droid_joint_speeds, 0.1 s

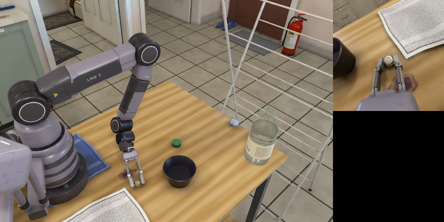R joints -9 75 133 -103 52 35, 247 -115 19, 0 -78 -62, -100 0 0, 23. Camera 132 -708 826, 27 72 -64, 93 -36 0

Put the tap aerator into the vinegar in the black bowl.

[0.05, -0.40, 0.32, -0.12, -0.02, -0.05, 0.90]
